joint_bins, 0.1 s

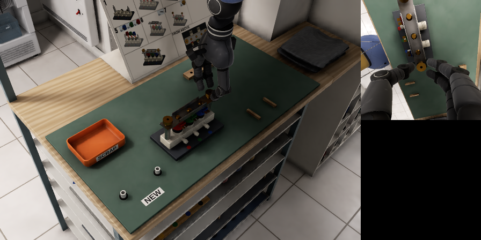R joints 137 16 -142 114 -42 26 -159, 715 -93 136, 4 -2 -100, 93 -37 4, 27, tips 0 -26 176, 15 24 178, -15 24 178. Torso joints 605. Base. Camera 297 534 785, 44 -54 -72, -75 -66 4

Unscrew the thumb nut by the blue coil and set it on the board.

120 134 141 126 112 125 157 47 128 128 128 128 128 128 128 128 128 128 128 128 128
